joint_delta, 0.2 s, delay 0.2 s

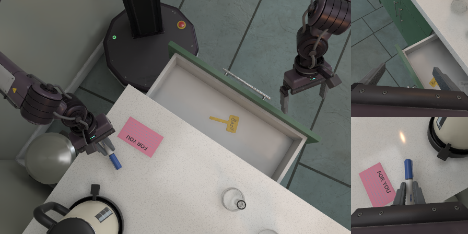R joints 55 50 -57 102 -68 -30 -78, 572 -181 967, 46 18 -87, 37 -93 0, 15. L joints 62 79 -62 109 -63 -25 -59, 551 401 1026, 56 10 -82, 18 -98 0, 110. Torso joints 779. Camera 651 7 1913, -14 3 -99, 19 98 0

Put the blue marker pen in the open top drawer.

R503485495515491482521485
